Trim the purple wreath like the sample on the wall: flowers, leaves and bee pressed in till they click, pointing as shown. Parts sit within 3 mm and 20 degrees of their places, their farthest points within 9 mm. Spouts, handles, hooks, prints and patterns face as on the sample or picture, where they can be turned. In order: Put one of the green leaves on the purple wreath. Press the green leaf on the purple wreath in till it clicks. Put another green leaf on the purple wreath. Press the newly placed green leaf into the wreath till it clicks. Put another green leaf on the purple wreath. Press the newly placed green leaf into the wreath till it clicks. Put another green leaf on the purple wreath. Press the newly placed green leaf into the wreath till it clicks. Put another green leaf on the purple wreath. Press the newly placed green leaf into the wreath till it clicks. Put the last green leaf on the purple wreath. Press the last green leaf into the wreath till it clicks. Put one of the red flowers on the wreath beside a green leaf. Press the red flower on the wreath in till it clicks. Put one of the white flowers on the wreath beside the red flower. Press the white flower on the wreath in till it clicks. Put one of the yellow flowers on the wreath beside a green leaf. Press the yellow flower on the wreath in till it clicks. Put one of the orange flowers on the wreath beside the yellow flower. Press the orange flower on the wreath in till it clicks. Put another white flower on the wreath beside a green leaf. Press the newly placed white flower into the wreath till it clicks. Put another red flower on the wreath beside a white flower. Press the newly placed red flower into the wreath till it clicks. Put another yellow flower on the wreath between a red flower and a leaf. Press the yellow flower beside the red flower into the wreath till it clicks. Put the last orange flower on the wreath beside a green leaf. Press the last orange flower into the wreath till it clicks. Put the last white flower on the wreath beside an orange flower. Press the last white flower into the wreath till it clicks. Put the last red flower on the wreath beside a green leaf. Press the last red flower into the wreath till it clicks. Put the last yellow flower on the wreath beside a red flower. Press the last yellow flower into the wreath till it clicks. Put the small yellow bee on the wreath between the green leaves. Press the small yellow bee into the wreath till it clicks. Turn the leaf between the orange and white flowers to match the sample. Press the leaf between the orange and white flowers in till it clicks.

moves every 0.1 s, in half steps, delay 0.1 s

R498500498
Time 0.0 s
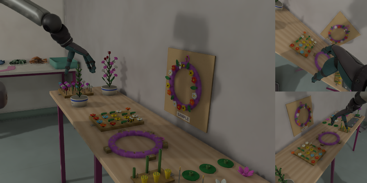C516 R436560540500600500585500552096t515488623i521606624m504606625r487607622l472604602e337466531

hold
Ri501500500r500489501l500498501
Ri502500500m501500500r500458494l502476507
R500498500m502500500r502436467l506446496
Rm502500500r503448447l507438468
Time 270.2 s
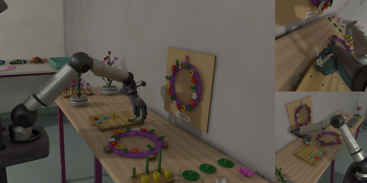C516 R508633587500600500559500420025t515526625i524565626m506567625r490540566l479539559e437551543

R500480498r500500497l501501497
R500466498t500510498i499494498r500500497
R500456496l500500498e492490490
R498448482r500501497l500500498e488484482
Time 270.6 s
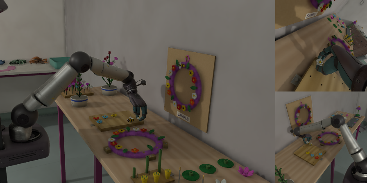C516 R508631587500600500559500420025t516526625i524565626m506567626r490540561l479540555e436550543

R501444462500504500500
R501448436500506500500i499495499r500501497l500501498
R502456414500508500500
R502466390500510500500
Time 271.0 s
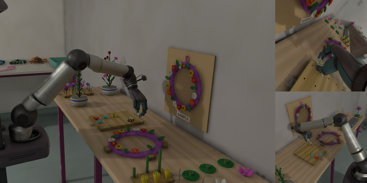C516 R508623582500600500558500419025t515526625i524565625m506567625r490541558l478540553e433547539

R502478374500512500500r500501499l500501499e465468437
R503486364500514500500e467472435
R505494360500514500500
R505496358500514500500r500501499l500501499
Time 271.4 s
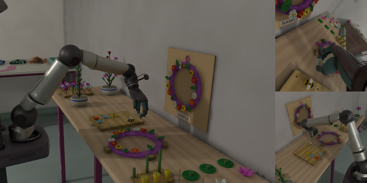C516 R508619564500600500553500415025t515526625i523565626m506567625r490541557l478541552e428542530

R505498358500514500500
R503498358500514500500
R503498358500514500500e473486453
R503500358500514500500e477490454
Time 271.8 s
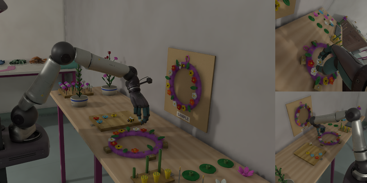C516 R509619542500600500547500412025t515526625i523565626m506567625r490542556l478542551e422538522

R503502358500514500500e481494454
R503504358500514498500e483496458
R503508360498514498500e487500460
R503514370498514500500
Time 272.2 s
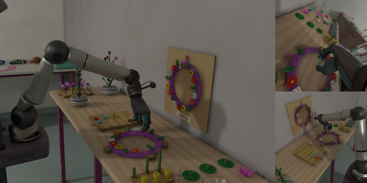C516 R510619523500600500541501409025t515526625i523565626m506567626r490542556l478542551e419537514

R502518382498512500500
R502520404500510500500
R499520426
R499514454
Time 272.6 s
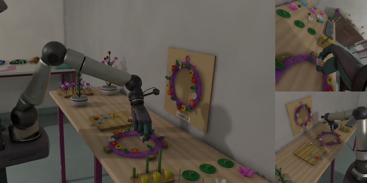C516 R511621503500600500534500406025t515526625i523565626m506567625r490542556l478542551e418537509

R498508476500502500500
R498502492
hold
hold
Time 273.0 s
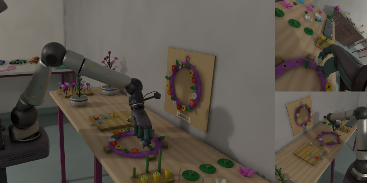C516 R511624495500600500532500405025t515526625i523565626m506567625r490542556l478542551e419538508

hold
hold
R498498502
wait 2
R498508502
R498516504
R498524504
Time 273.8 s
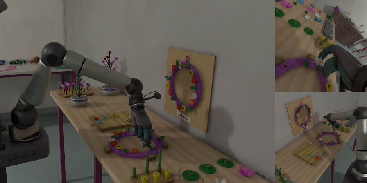C516 R511624496500600500532500405025t515526625i523565626m506567626r490542556l478542551e419538508

R498524502
R498522500
R498520498
hold
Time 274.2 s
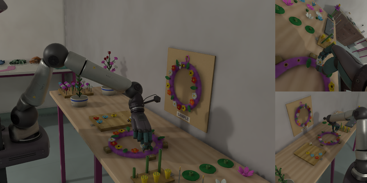C516 R511628496500600500532500405025t515526625i523565626m506567625r490542556l478542551e420539508

hold
hold
hold
R498504500
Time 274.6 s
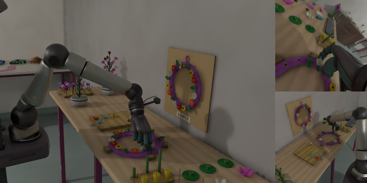C516 R511630496500600500532500405025t515526625i523565626m506567626r490542556l478542551e421539508

R498510500t501508498i500496499m500496499r500501500
R498514500t500503500i500499500m500499500
R498512500t500499500i500501500m500501500r500499500
Rt500497500i500503500m500503500r500499500
